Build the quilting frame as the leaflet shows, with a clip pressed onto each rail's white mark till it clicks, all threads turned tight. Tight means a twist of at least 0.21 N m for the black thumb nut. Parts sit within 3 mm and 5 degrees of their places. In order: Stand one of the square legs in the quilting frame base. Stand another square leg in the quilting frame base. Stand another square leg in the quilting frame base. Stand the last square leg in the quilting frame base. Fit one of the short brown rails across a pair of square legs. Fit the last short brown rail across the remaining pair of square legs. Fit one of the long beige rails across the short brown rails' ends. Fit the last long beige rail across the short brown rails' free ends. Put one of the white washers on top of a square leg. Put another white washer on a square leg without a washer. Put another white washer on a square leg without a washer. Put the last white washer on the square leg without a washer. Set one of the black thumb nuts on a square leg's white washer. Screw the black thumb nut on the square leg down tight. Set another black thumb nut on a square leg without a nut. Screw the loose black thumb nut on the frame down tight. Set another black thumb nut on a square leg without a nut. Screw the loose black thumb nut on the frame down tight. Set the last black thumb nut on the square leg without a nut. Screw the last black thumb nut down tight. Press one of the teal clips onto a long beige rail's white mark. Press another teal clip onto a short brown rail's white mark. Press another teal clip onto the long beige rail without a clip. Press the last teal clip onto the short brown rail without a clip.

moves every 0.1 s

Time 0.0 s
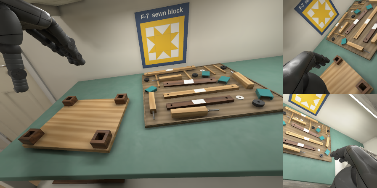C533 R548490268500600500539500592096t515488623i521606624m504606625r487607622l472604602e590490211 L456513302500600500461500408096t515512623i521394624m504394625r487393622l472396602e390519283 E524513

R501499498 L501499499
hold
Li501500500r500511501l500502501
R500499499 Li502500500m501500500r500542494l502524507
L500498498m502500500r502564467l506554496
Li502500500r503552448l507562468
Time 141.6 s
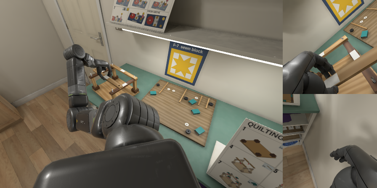C544 R588603149474597500597526501096t515488623i521606624m504606625r487607622l472604602e522560093 L444604399506600505432507427021t515473624i524437625m506437626r490457556l478458551e438600319 E579544

L461509511495501505500
L473511508496500504500
L487508504498500503500
hold
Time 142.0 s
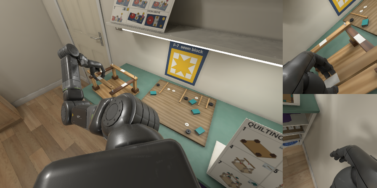C544 R588603149475597500597525501096t515488623i521606624m504606625r487607622l472604602e522560093 L434608402502600500431501427021t515473624i524437625m506437626r490457556l478458551e435594322 E579544

hold
hold
hold
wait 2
L502498499
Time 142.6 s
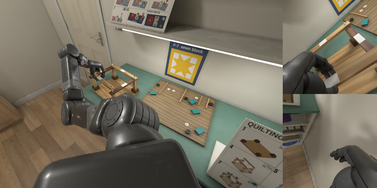C544 R588603149475597500597525501096t515488623i521606624m504606625r487607622l472604602e522560093 L434608402501600500431501428021t515473624i524437625m506437626r490457556l478458551e435594321 E579544

hold
hold
hold
L501501500
L501504500501500499500
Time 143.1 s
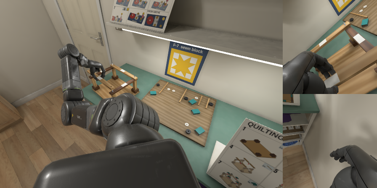C544 R588603149475597500597525501096t515488623i521606624m504606625r487607622l472604602e522560093 L434608402501600500431501428021t515473624i524437625m506437626r490457556l478458551e435594321 E579544

L501505500
L502505500
L502504500
L501504500
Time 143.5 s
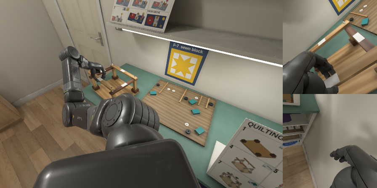C544 R588603149475597500597525501096t515488623i521606624m504606625r487607622l472604602e522560093 L434611402502600501431502427021t515473624i524437625m506437626r490457556l478458551e435595321 E579544

hold
hold
hold
L502505499
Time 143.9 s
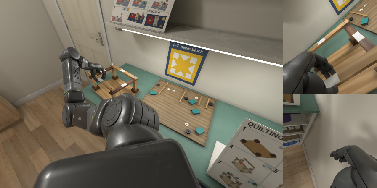C544 R588603149475597500597525501096t515488623i521606624m504606625r487607622l472604602e522560093 L434612402502600501431502427021t515473624i524437625m506437626r490457556l478458551e435596321 E579544

L502511499
L502513499
L501510500
L501505500
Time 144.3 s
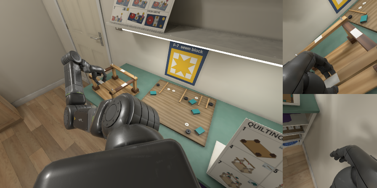C544 R588603149474597500597525501096t515488623i521606624m504606625r487607622l472604602e522560093 L434616402502600501431502428021t515473624i524437625m506437626r490457556l478458551e436598319 E579544

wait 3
L501501500t500492498i499504499m500504498
Lt500499500i500500501m500501500
Lt500501500i500499500m500499500
Lt500501500i500498500m500498500
Lt500502500i500498499m500498500
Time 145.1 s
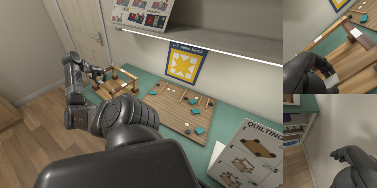C544 R588603149474597500597526501096t515488623i521606624m504606625r487607622l472604602e522560093 L434617402502600501431502427024t514475624i524435626m506435626r490457556l478458551e436598319 E579544

Lt500503500i500497500m500497500
Lt500505500i500494500m500493500r500502504l501502502
Lt501503500m500494500r500501503l500501502
Lt501500500r500502507l501502506
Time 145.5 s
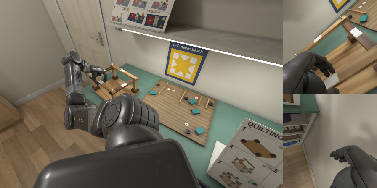C544 R588603149475597500597525501096t515488623i521606624m504606625r487607622l472604602e522560093 L434617402502600501431502427034t514479624i524430626m506429626r490458558l478459553e436598319 E579544

Lr500500504l500500504
L501494500t500499500r500500504l500501503
L501484500r500500502l500500502
L501482500r500500502
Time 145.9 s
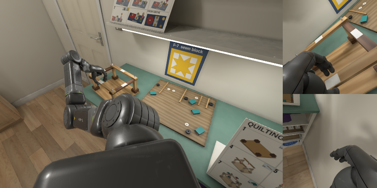C544 R588603149475597500597525501096t515488623i521606624m504606625r487607622l472604602e522560093 L434616402502600501431502428034t515478624i524429626m506428626r490458563l478460557e436597320 E579544

L501488499l500500502
Lr500501501
Lr500501501
hold
Lm500501499r500500501
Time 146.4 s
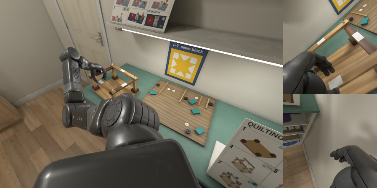C544 R588603149474597500597526501096t515488623i521606624m504606625r487607622l472604602e522560093 L434612402502600501431502427034t515478624i524429626m506428626r490459565l478460559e435596320 E579544

Lt500504501i499495501m500505497r500500501
Lt500514502i497484502m499517486l501501501
Lt500525501i496475501m499526469
Lt500529498i495472497m500523460
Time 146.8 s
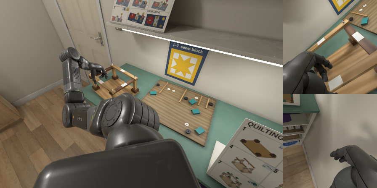C544 R588603149474597500597526501096t515488623i521606624m504606625r487607622l472604602e522560093 L434612402502600501431502427052t515496626i521408628m505451603r490459566l479461560e435596320 E579544

Lt500521497i494481496m501511468
Lt500511497m501502480
hold
Lm500500495
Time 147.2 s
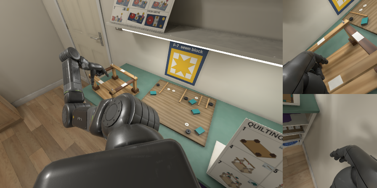C544 R588603149475597500597525501096t515488623i521606624m504606625r487607622l472604602e522560093 L434612402502600501431502427071t515512623i516394624m506457576r490459566l479461560e435596320 E579544

L503498501t500494501i499502501m500500498
L513494502500499501500t500488502i499508502
L525489504500498501500t500485500i499511501
L540489506500497500500t500487495i500512500e512510507
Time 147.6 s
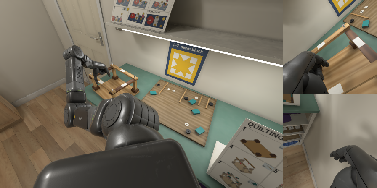C544 R588603149475597500597525501096t515488623i521606624m504606625r487607622l472604602e522560093 L440609403501600501433502426052t515498624i514405626m506457574r490459566l479461560e436596321 E579544

L551493509500495500500t500490491
L557497510500494500500t501489484i500508491
L557500510500494500500t501491487i501511484
L556501509500494500500t501488491i501511484
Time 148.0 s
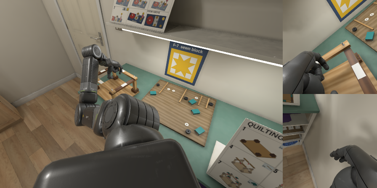C544 R588603149474597500597526501096t515488623i521606624m504606625r487607622l472604602e522560093 L459608406501600501438502422034t516486610i515417618m506457574r490459566l479461560e443602324 E579544

L557502509500493500500t501491496i502510490
L557503509500493500500t500497499i501508497
L557504509500493500500t500497499i500503499
L557505510500493500500t500502500
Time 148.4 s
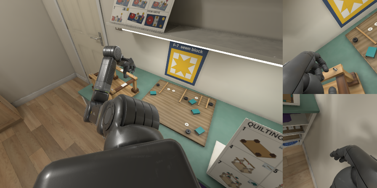C544 R588603149475597500597525501096t515488623i521606624m504606625r487607622l472604602e521560093 L482610410501600501446501416022t516479607i517428608m506457574r490459566l479461560e450605329 E579544

L557506510500492500500t500498499i500502499m500500499r500500499l500500499
L557507509500492500500t500501500i500502500m501500500r500501500l500499500
L555508509500492500500m501500500
L556510509500492500500t500497499i500504499m500500499r500500499l500500499
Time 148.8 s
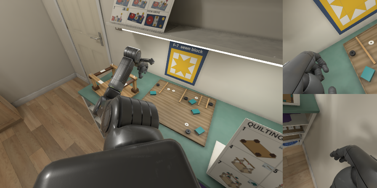C544 R587603149475597500597525501096t515488623i521606624m504606625r487607622l472604602e521560093 L508614414500600500457501410021t516479606i517429608m507457574r490460566l479460560e459605336 E579544

L555512509500492500500t500499500i500501500m499500500r500499500l500501500
L554514509500493500500t501496499i501504499m499500499r500499499l500500499
L554515509500493500500t501500501i500498501m500500501r500500501l500500501
L553518508500493500500t500500501
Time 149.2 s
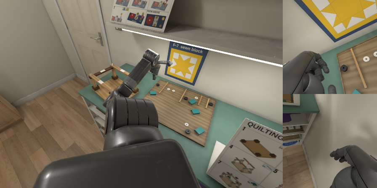C544 R587603149475597500597525501096t515488623i521606624m504606625r487607622l472604602e521560093 L529620417500600500466500406017t517476606i517431607m506457574r490460566l478461559e469604343 E579544

L552521508500493500500
L550526508501493500500
L546530508501494500500
L540537506500495500500
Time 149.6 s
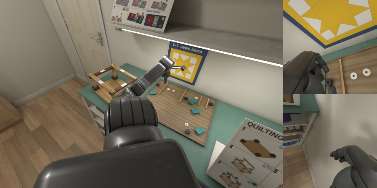C544 R587603149475597500597525501096t515488623i521606624m504606625r487607622l472604602e521560093 L548631421499600500475500403019t517477607i517429608m506457574r490460566l478461560e482603348 E579544

L532540505500495499500
L521538502500496499500
L511530500
L504517499500499500500
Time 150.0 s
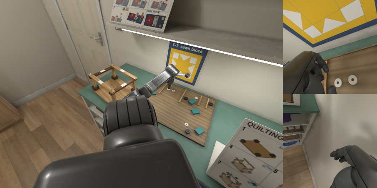C544 R587603149474597500597526501096t515488623i521606624m504606625r487607622l472604602e520560093 L556645422499600500480499402019t517477607i517429608m506457574r490460566l478461560e491606347 E579544

hold
L500500500
hold
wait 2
L501506500
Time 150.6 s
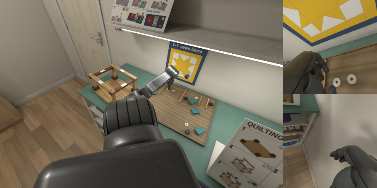C544 R587603149474597500597526501096t515488623i521606624m504606625r487607622l472604602e520560093 L556645422499600500480500402019t517477607i517429608m506457574r490460566l478461560e492606346 E579544

L500512500501500499500
L500516499
L500515499
L501512500
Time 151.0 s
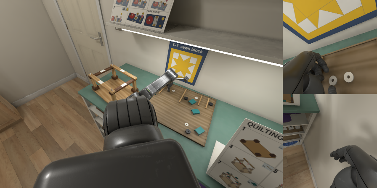C544 R587603149474597500597526501096t515488623i521606624m504606625r487607622l472604602e520560093 L555651422500600500480500402019t517477607i517429608m506457574r490460566l478461560e492608345 E579544

L501509500
L501505500
hold
L501501499
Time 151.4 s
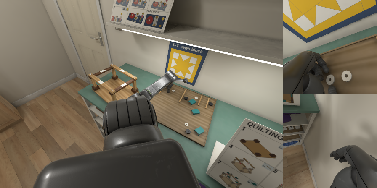C544 R587603149475597500597525501096t515488623i521606624m504606625r487607622l472604602e520560093 L555653422501600501480501402019t517477607i517429608m506457574r490460566l478461560e492609344 E579544

hold
hold
Lt501495500i500505500
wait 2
Li500505500
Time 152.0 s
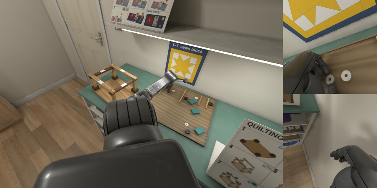C544 R587603149474597500597526501096t515488623i521606624m504606625r487607622l472604602e520560093 L556653422501600501480501402012t517473607i517433607m506457574r490460566l478461560e492609344 E579544

Li501505500
Lt500498500
Lt500497500i501505500
Lt500496500i500505500
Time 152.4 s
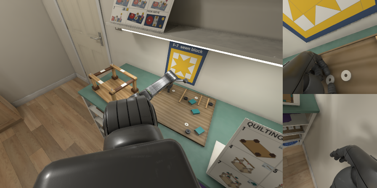C544 R587603149475597500597525501096t515488623i521606624m504606625r487607622l472604602e520560093 L556653422500600501480501402008t517471607i518438608m506457574r490460566l478461560e492609344 E579544

Lt500499500i499500500
Lt500498498i500502498m500500499r500500499l501500499
Lt501497498i501503498m500500497r500500497l501500497
hold
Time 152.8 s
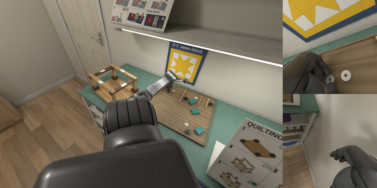C544 R587603149474597500597526501096t515488623i521606624m504606625r487607622l472604602e520560093 L556653422500600501480501402008t518470606i518438607m506457572r490460564l479461558e492609344 E579544

L501499501t500497499i501505499m500500497r500500497
L501495501m500500497r500500497l500500497
L501492500
L501489500m500500497r500500497
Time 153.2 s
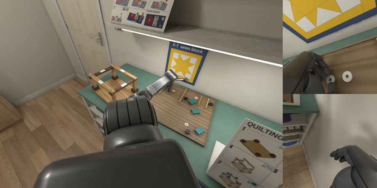C544 R587603149474597500597526501096t515488623i521606624m504606625r487607622l472604602e520560093 L556652422501600501480501402007t518470607i518438608m506456569r491460561l479461555e492608344 E579544

L500487500t500497498m500500497r500500497l500499498
L500483500
L497476501500499500500m500500497r499499498e494492507
L492467503500498500500e491489509
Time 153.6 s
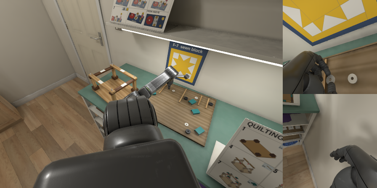C544 R587603149474597500597526501096t515488623i521606624m504606625r487607622l472604602e520560093 L554644422501600501481501402007t518470607i518438609m506456566r490460558l479460553e491607346 E579544

L483459506501497500500i501505497m500499498l500499499
L472457509501496500500
L462460511501494500500r500498499
L457466513501494500500
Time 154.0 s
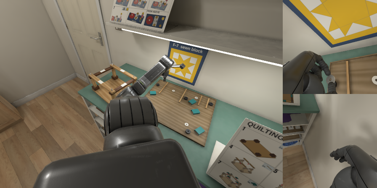C544 R587603149474597500597526501096t515488623i521606624m504606625r487607622l472604602e520560093 L542628426501600502488503401008t518470607i518438608m506456564r490458557l478459552e484602349 E579544

L453471514502494500500
L451475515502494501500
L449479516502493501500
L448482516501493501500
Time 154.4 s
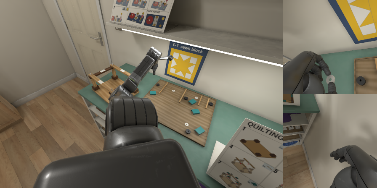C544 R587603149475597500597525501096t515488623i521606624m504606625r487607622l472604602e521560093 L522618433501600505496505400008t518470607i518438608m506455564r490457557l478459552e476600348 E579544

L448485516501493500500
L447486516502492501500e484495497
L447488516502492501500e484494498
L447490516502493501500
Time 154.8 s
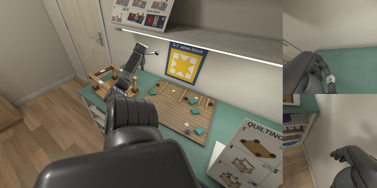C544 R587603149474597500597526501096t515488623i521606624m504606625r487607622l472604602e521560093 L500613440500600507507507400008t518470607i518438608m506455564r490457557l478459552e470598348 E579544

L447492516502493501500
L447492516502493501500
L446493517502493501500
L446494517502493501500
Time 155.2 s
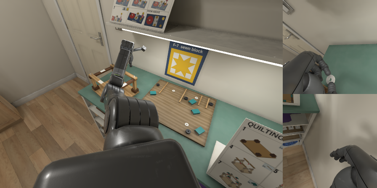C544 R587603149475597500597525501096t515488623i521606624m504606625r487607622l472604602e521560093 L481611446500600509515509402008t518470607i518438608m506455564r490457557l478459552e466595348 E579544

L446495516502493501500
L446496516502494501500e490485504
L446499516502494501500e490482505
L448501516502495501500
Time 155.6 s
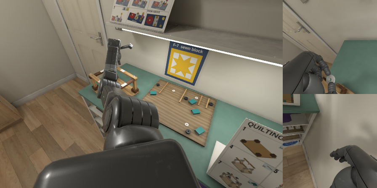C544 R587603149475597500597525501096t515488623i521606624m504606625r487607622l472604602e521560093 L456610454498599511524511404008t518470607i518438608m506455564r490457557l478459552e463589350 E579544

L456503513502496501500
L467507510502497502500
L480508506501497502500
hold
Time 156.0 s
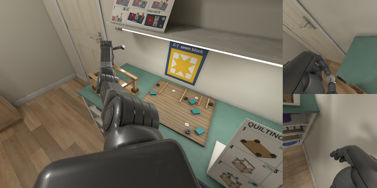C544 R588603149475597500597525501096t515488623i521606624m504606625r487607622l472604602e521560093 L443613458497599512528512405008t518470607i518438608m506455564r490457557l478459552e462583353 E579544

hold
hold
hold
L500500499501501497500
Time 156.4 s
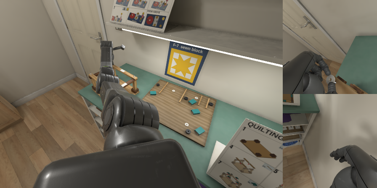C544 R588603149474597500597526501096t515488623i521606624m504606625r487607622l472604602e521560093 L443613458497599512528513405008t518470607i518438608m506455564r490457557l478459552e462583353 E579544

L499501499502501495500
L499503498501500496500
L501504499500500498500
L502503499
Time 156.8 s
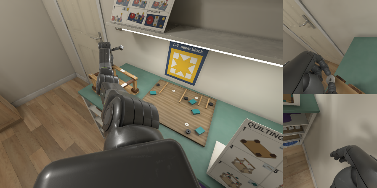C544 R588603149475597500597525501096t515488623i521606624m504606625r487607622l472604602e521560093 L443615458502599513528512405008t518470607i518438608m506455564r490457557l478459552e462584352 E579544

hold
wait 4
L501498498
hold
hold
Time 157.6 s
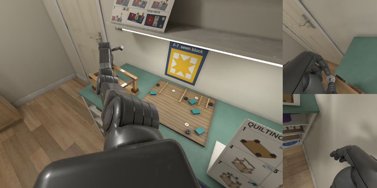C544 R588603149475597500597525501096t515488623i521606624m504606625r487607622l472604602e521560093 L443615457502599513528512405008t518470607i518438608m506455564r490457557l478459552e462584352 E579544

hold
L501502500498500500500
L501504500496500499500
L501505500495500498500
L502503499496500499500
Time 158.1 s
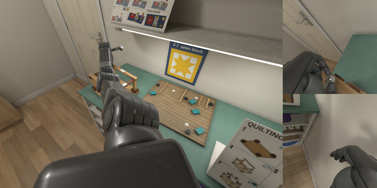C544 R588603149475597500597525501096t515488623i521606624m504606625r487607622l472604602e521560093 L443617457503600509528507404008t518470607i518438608m506455564r490457557l478459552e463581354 E579544

L502501499
L501499499499500500500
hold
hold
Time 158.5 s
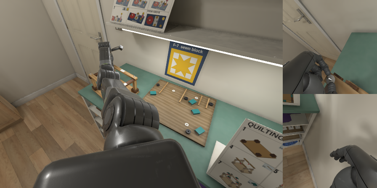C544 R588603149475597500597525501096t515488623i521606624m504606625r487607622l472604602e521560093 L443618457504600506528505404008t518470607i518438608m506455564r490457557l478459552e463579355 E579544

hold
Lt499499499i500503499
Lt500499500i500501500
Lt500501500i500499500
Lt500502500i500498500
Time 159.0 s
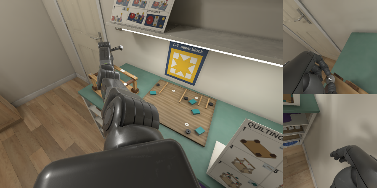C544 R588603149475597500597525501096t515488623i521606624m504606625r487607622l472604602e521560093 L443618457504600506528505404008t518470607i518438608m506455564r490457557l478459552e463579355 E579544

Lt500503500i500497500
Lt499507500i499493500m500501504r500500502l500501502
Li499493500m500500506l501502503
Li499495499m500501507r500503504l501502503
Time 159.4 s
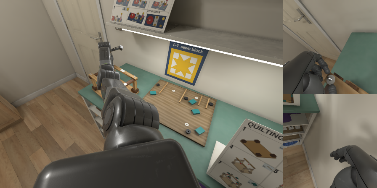C544 R588603149475597500597525501096t515488623i521606624m504606625r487607622l472604602e521560093 L443618457504600506528505404015t518475607i518433608m506456566r490458558l478460553e463579355 E579544

Lm500500506r500502504l501502503
Lr500501503
L502493499502500501500r500500502l500500502
L502484498507500502500m500500501r500500502
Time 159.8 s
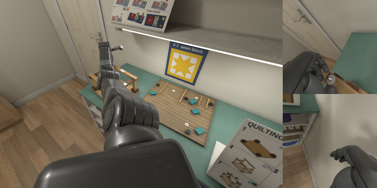C544 R588603149475597500597525501096t515488623i521606624m504606625r487607622l472604602e521560093 L443617457504600507528506404019t517478607i517430607m506456573r490460563l479462557e463579355 E579544

L511479495507501502500t500499499r500500502l500500501
L526481490504502501500r500500502l500500501
L542486486501503501500r500500502l500500501
L550493483499504500500
